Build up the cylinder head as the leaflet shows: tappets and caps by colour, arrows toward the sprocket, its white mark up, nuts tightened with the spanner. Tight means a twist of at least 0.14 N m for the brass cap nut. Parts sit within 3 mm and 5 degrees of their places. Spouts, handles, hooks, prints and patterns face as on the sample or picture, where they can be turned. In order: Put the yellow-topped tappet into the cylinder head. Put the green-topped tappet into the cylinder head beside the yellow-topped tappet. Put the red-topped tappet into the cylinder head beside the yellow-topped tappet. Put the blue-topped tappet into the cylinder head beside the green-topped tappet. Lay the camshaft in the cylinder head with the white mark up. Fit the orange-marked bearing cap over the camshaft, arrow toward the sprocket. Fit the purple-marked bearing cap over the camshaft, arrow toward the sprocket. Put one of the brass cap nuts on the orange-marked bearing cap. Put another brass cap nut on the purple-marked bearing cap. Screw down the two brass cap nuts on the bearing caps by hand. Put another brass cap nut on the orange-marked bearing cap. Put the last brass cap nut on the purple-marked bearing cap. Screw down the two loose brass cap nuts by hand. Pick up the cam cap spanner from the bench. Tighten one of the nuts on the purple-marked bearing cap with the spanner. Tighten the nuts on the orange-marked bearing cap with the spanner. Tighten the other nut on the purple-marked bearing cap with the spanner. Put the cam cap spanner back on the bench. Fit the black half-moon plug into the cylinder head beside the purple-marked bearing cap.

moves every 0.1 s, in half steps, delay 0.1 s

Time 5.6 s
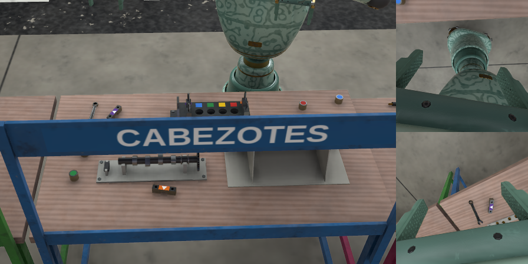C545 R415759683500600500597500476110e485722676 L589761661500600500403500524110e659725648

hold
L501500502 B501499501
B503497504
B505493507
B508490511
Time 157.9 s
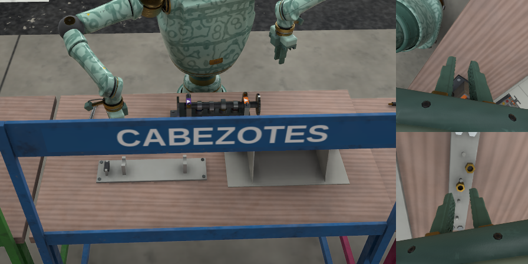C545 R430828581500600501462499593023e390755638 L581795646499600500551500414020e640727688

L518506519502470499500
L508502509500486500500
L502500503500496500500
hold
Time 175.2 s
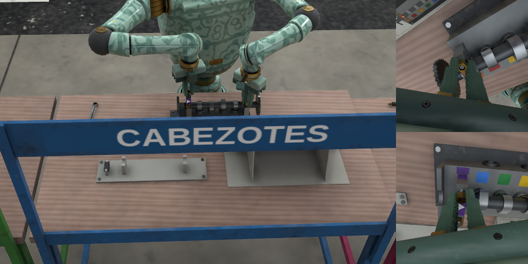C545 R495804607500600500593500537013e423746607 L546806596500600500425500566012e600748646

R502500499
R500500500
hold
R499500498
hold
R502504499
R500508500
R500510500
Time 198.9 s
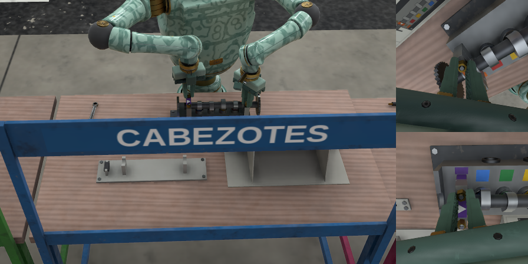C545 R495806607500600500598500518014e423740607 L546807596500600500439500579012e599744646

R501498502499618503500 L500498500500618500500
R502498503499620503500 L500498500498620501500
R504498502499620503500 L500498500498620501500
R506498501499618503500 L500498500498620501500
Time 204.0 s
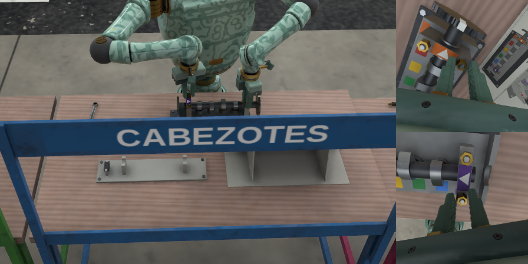C545 R495806607500600500411500454020e423755607 L546807596500600500539500408020e597734646

R501498502500386500500 L498500501500414500500
R501498502499386498500 L500500500500416500500
R498498501501386497500 L500498500500416500500
R498498501501386497500 L501498502500414500500
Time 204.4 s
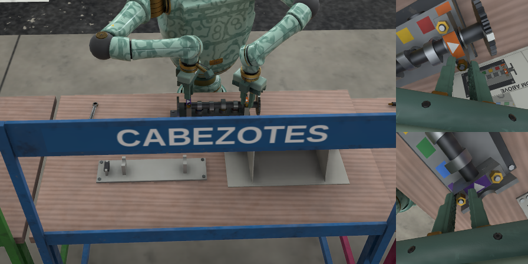C545 R495806607500600500475500403020e423751607 L546808596500600500586500449020e597735646

R500498500501386497500 L499498503500414500500
R500498500502386499500 L501500502500414500500
R500500500500386500500 L500500500502414499500
R500500500500408500500 L498500501502430499500
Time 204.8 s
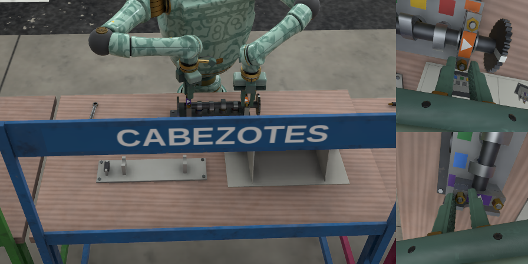C545 R495806607500600500555500416020e423746607 L546807596500600499600500509020e598736646

R500498500500450500500 L498500501500464500500
R498498501500484500490 L500498500500490500489
hold
L498498501
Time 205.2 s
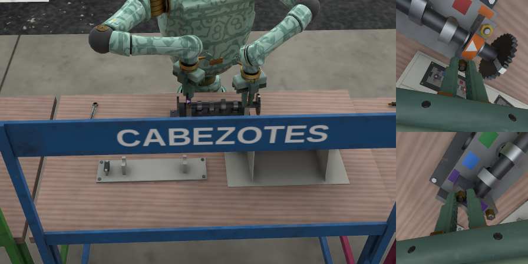C545 R494806607499600500579501438013e423744607 L546808596500600500594500533012e598737646

hold
R503500498499524498500 L498498501498516501500
R503500498499570498496 L498498501498548501500
R503500498498606501500 L498498501500572500500
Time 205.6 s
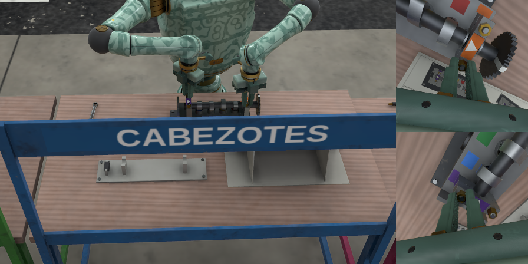C545 R494806607499600500570501429012e423744607 L546808596500600500597500525012e598737646

R503500498498620501500 L498498501500582500500
R505500497498624501500 L498498501498584501500
R505500497498624501500 L498498501498584501500
R505500497498626501500 L498498501498586501500
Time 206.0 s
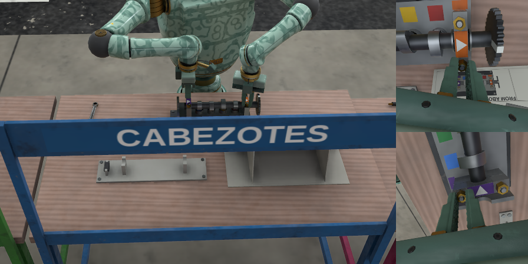C545 R494806608500600501504501400012e422749607 L546808596500600500597500475012e597735646

R504500495498624501500 L498498501500584500500
R504500495498624501500 L498498501500584500500
R504500495497624502500 L498498501500584500500
R503500493497626502500 L500498500500586500500
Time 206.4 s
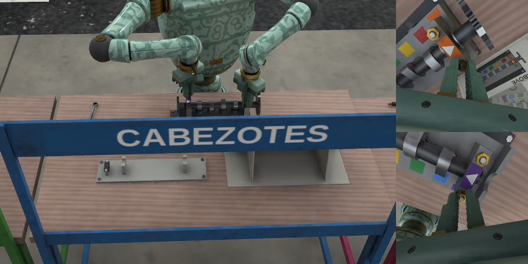C545 R494806608500600501418501443012e422754607 L546808596500600500559500420012e597734646

R503500493497624502500 L500498500501584502500
R503500493497626502500 L500498500501582502500
R503500493497626502500 L500498500498582501500
R500500493498626504500 L500498500498582501500
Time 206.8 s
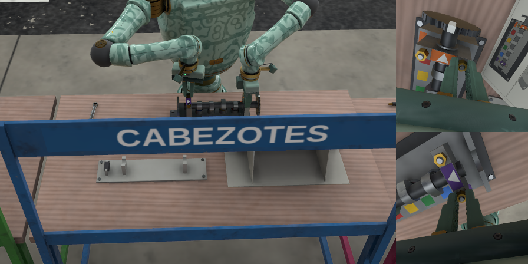C545 R495806608501600501404500528012e423759607 L546808597500600500503500400012e596734646

R500500493498624504500 L500498500500582500500
R500500493498624504500 L500498500500582500500
R499500496498626504500 L500498500500584500500
R499500496498602504500 L500498500500568500500
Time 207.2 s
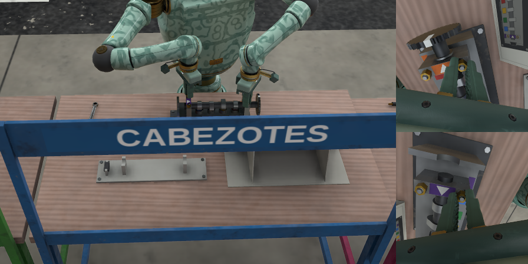C545 R495806608501600501461500592012e423765608 L546808597500600500446501416012e596733646

R499500496499558503500 L499498498500536500500
R498500497499520503510 L499498498500510500508
R498500497499504503508
hold
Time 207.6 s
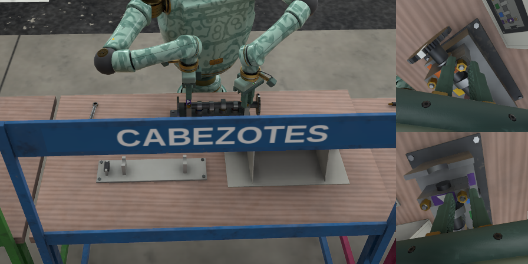C545 R495806607501600500496500600022e424769609 L546808596500600500427501432020e595732646

hold
hold
hold
hold
R501500502502462499500 L501482502
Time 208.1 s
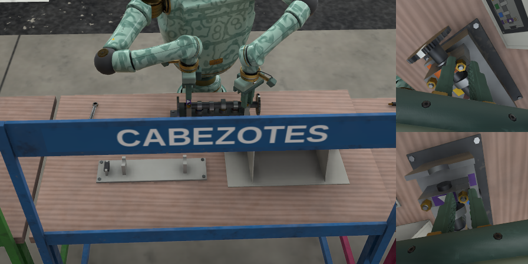C545 R495806607500600500496500600020e424768608 L546808596500600501427501431020e595732646

R501500502502422499500 L502458503
R499498503499406498500 L514430507498498501500
R499498503499406498500 L536416514498494501500
R499498503501406497500 L577432526501486502500
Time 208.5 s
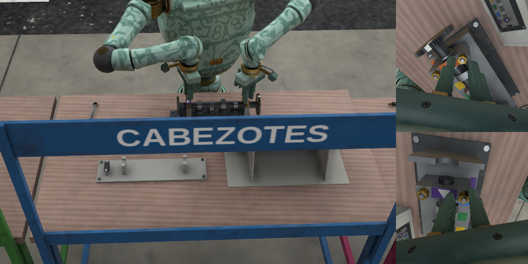C545 R495806607500600500453500588020e424765608 L547800597500600500428500431020e597727648

R499498503502412499500 L615460536503480501500
R501498502500442500500 L637488543502476499500
R501498502500478500489 L641504546500476500500
L641516546500476500500
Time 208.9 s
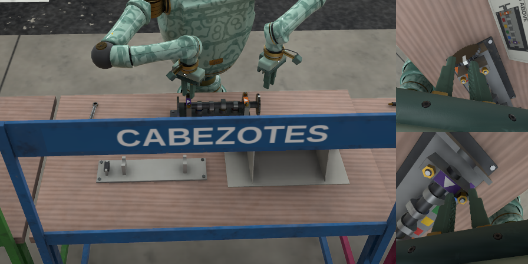C545 R494806608500600501413500550020e423761608 L565790602500600500436500424020e614721659

R500500500499508498500 L637522543502476499500
R500500500498542501500 L628526540502478499500
R500500500498580501500 L610526535502482499500
R500500500498600501500 L582520525502486499500
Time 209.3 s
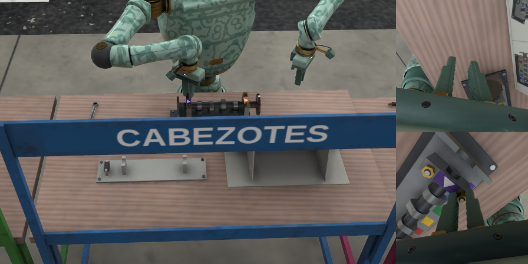C545 R494806608500600500417500556012e423762608 L597794612499600500451500413020e631723675

R501500502499602503500 L553514518502490499500
R501500502501604502500 L527508508
R501500502501596502500
R500500500501562502500 L501500502
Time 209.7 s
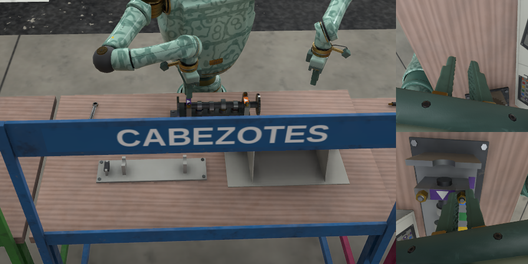C545 R494806608501600500476500597012e424767608 L609797616500600500458500409020e636726682

R501500502501524502510
R501500502501504502508
hold
hold
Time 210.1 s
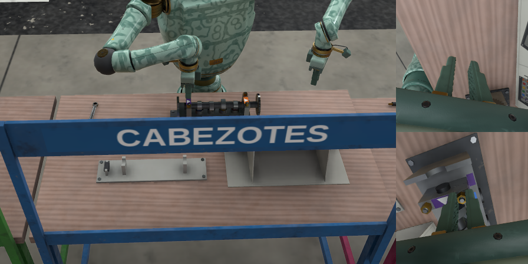C545 R494806608500600500503500600012e424769609 L609797616500600501458501409020e636726682

hold
R500498500500500500500
hold
hold
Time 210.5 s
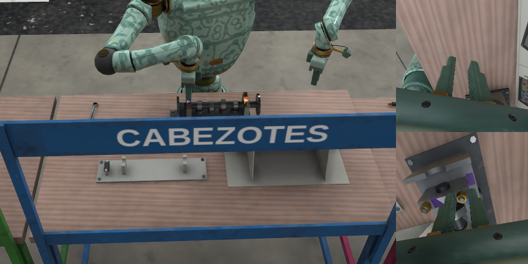C545 R495806608500600500503500600020e424769609 L610797616500600501458501409020e636726682

hold
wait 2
R498484501
R497464502500502500500
R487442502500508500500
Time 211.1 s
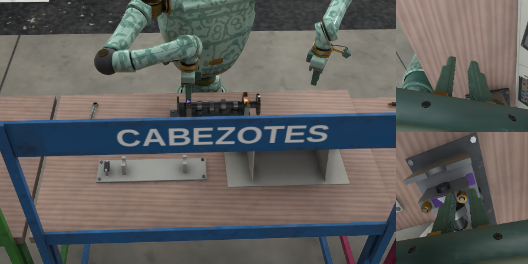C545 R495805608500600500503500600020e424768608 L609797616500600501458501409020e636726682

R467432501500516500505
R427454503500534500500
R391486505501552502500
R371516509501562502500
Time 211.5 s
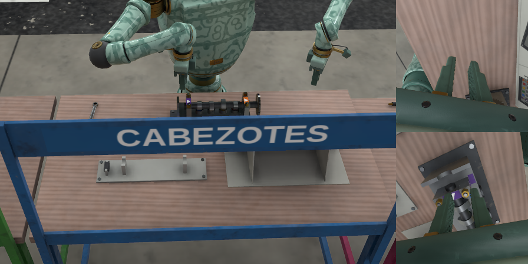C545 R487794608501600499516500599025e418762610 L610797616500600501458500409020e636726682

R370534510501562502500
R370544514501562502500
R377546517499560503500
R409534515498546501500
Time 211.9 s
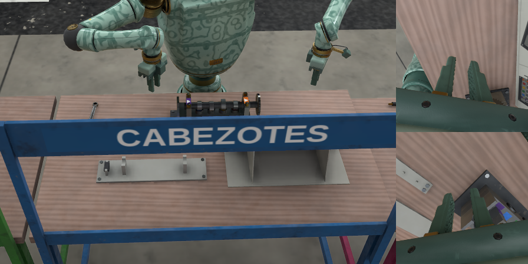C545 R460800609501600500558499582025e393757634 L609797616500600501458501409020e636726682

R446520509498528501500e473444561
R462516504498518501500e484482542
R464516504501516502500e488506532
R464516507501518502500e486520533
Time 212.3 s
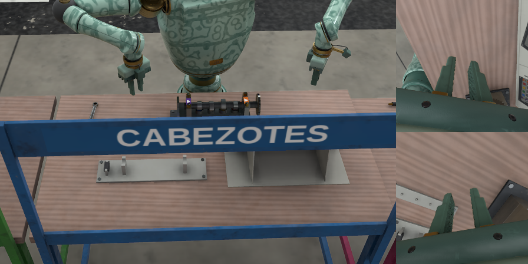C545 R446806612500600500576500565025e384743650 L610797616500600501458501409020e636726682

R462516508500518500500e490524535
R455520508500522500500e488524547
R431532515499534503500e482534574
R407546523499544503500e485544596
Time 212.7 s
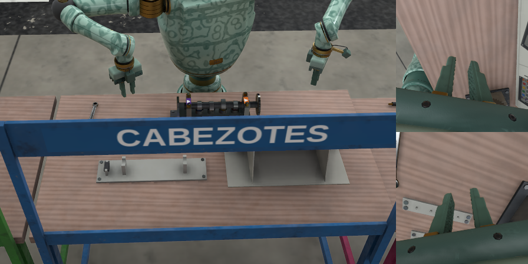C545 R437810613500600500585500553025e382747659 L609797616500600501458501409020e636726682

R395556529500552500500e493554608
R391558531500554500500e502552604
R402554529500548500500e510548587 Le500500500
R418544525501540502500e513540566
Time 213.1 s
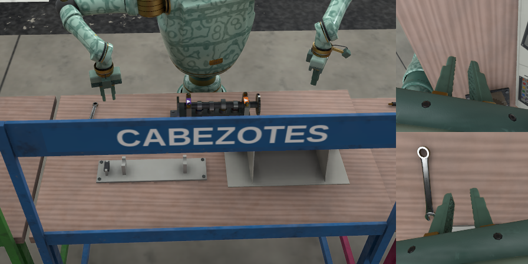C545 R419819617501600500597500524025e380758680 L609797616500600501458500409020e636726682

R441532520501530502500e510526541
R461522514499520503500e508516523
R481510508499510503500e504508514
hold
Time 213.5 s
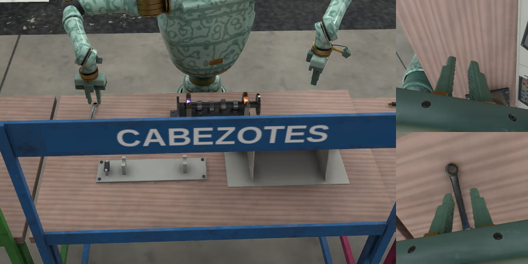C545 R403828622501600500600499497025e382764691 L609797616500600501458500409020e636726682

hold
L500500500
hold
R497506499
R497516499
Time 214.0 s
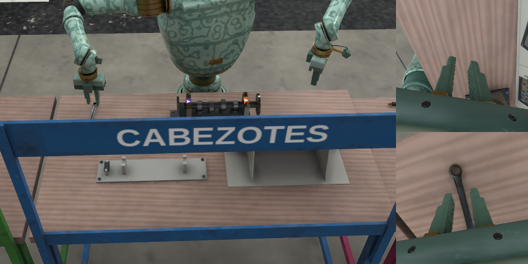C545 R402829622500600500600500495025e383765691 L609797616500600501458501409020e636726682

R496530501500502500500
R496538501
R496534501
R497524499
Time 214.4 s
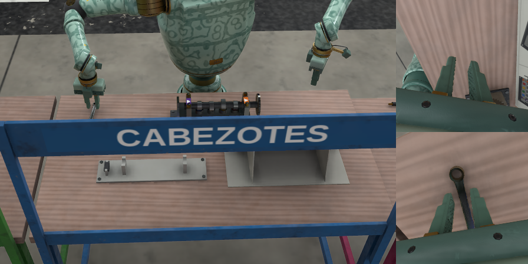C545 R401836622500600500600500494025e383768691 L609797616500600501458501409020e636726682

R500514500
hold
hold
hold
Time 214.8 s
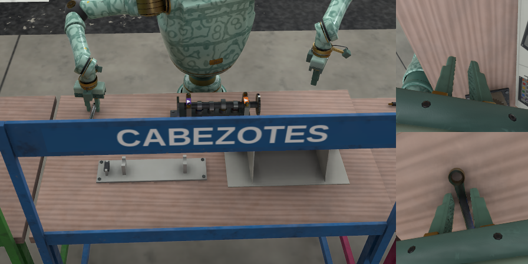C545 R401838622500600500600500494025e384770691 L609797616500600501458501409020e636726682

R498500501
R498504501
R498506501
R500508500
R500500500
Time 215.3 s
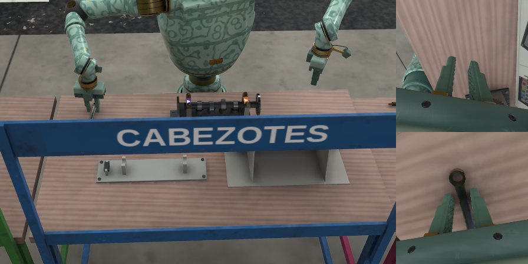C545 R401839622500600500600500494025e384770691 L609797616500600501458500409020e636726682

hold
hold
hold
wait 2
R500500500500500500475
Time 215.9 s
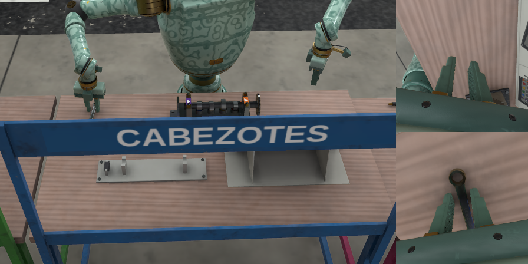C545 R401839622500600500600500494025e384770691 L609797616500600501458501409020e636726682

hold
hold
hold
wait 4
R500482500
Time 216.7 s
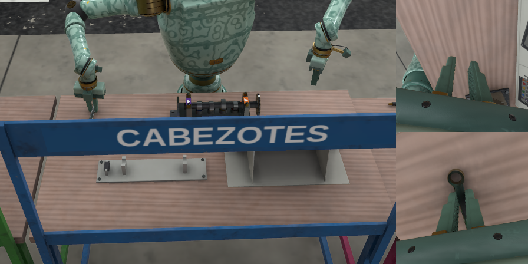C545 R401839622500600500600500494011e384770691 L609797616500600501458501409020e636726682

R504460499500498500500e499494506
R517434496500488500500
R535416491500476500500
R562408485500456500500
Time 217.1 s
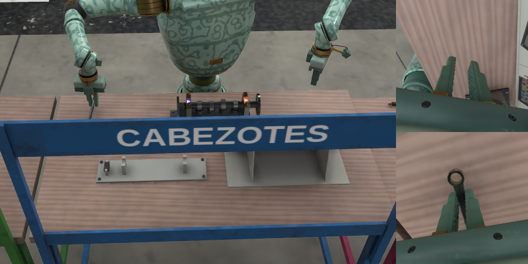C545 R403829621500600500600500500011e383768691 L609797616500600501458501409020e636726682

R588410480501436497500
R606416475501422497500e489466411
R614426472502416499500e493470392
R618436472500414500500
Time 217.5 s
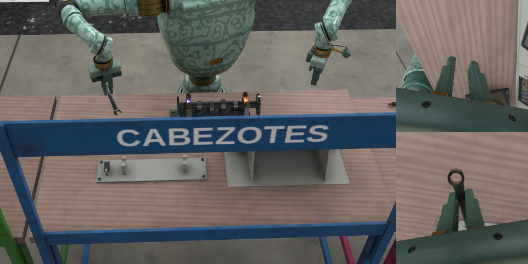C545 R422811617500600500589500546011e380759679 L609797616500600501458501409020e636726682

R618448472501412497500
R619454474501412497500
R619462474501412497500
R619468474499412498500
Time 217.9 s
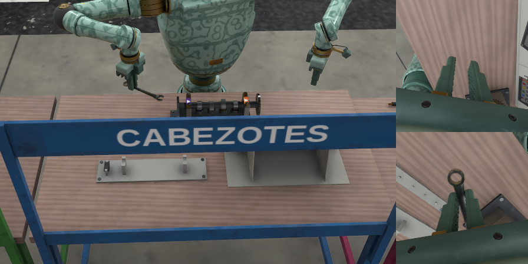C545 R447800612499600500544500590011e384751652 L609797616500600501458501409020e636726682

R620474471499412498500e574454376
R618480472501414497500e584452389 Le500500500
R621488472501412497500e596456398
R617500473499414496500e603470412
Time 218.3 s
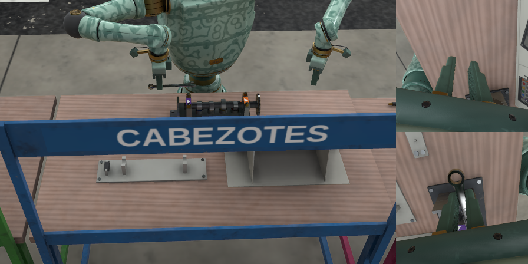C545 R471795606498600500482499598011e399742625 L609797616500600501458501409020e636725682

R617508473499416496500e603476424
R600520477498428497500e593492441
R580526480498440497500e575500457
R556528487499458498500
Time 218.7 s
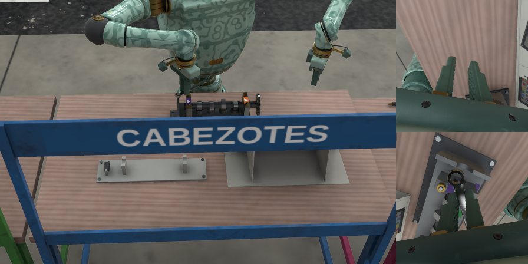C545 R493798601499600500432500574011e420737609 L610797616500600501458501409020e636726682

R533524492499474498500
R514514496499488498500
R503504498
R500500500
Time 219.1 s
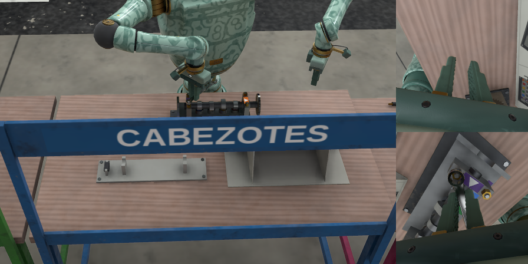C545 R500802600500600499421500561011e428738605 L609797616500600501458501409020e636726682

hold
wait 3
R500500500506500498500
R500502500517500496500
R499502498519500497500
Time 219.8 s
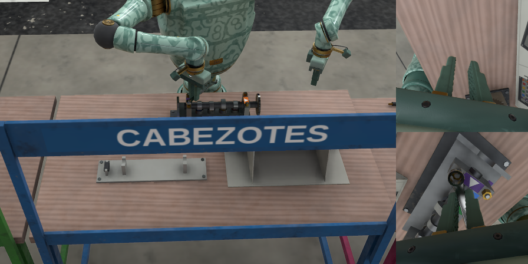C545 R500802600500600501421500561011e428738605 L609797616500600501458501409020e636726682

R499502498515500497500
R498502501511500498500
R499502503
R501500504500500500500
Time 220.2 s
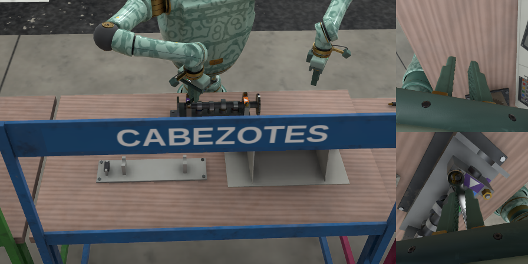C545 R500803599502599512421494561011e428740605 L609797616500600501458501409020e636726682

R501500504
R501502504494500502500
R499504503487500502500
R499504503482500502500
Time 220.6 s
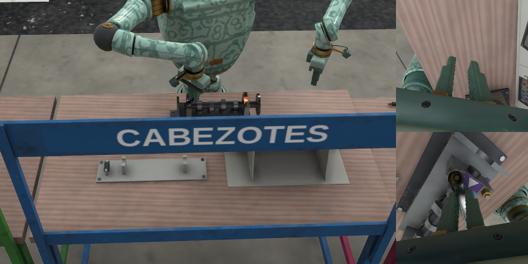C545 R500803600501599511421495561011e428740605 L609797616500600501458501409020e636726682

R498504501482500502500
R500506500488500501500
R500508500496500501500
R498506501
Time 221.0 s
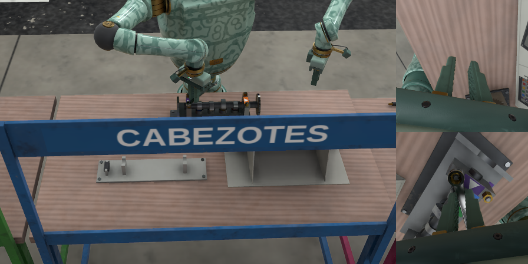C545 R500805600500600499421501561011e428740605 L610797616500600501458501409020e636726682

R498502501
hold
hold
R503500498500514500500
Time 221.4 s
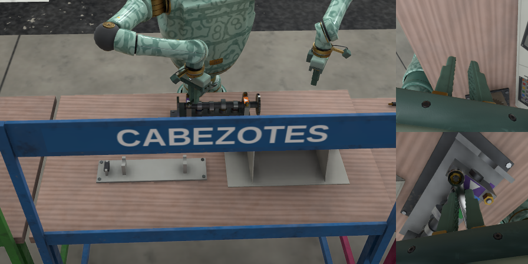C545 R500806600500600499421501561011e428740605 L609797616500600501458501409020e636726682

R506500494500530500500
R506498494500536500500
R506498494500536500500
R504498492500536500500
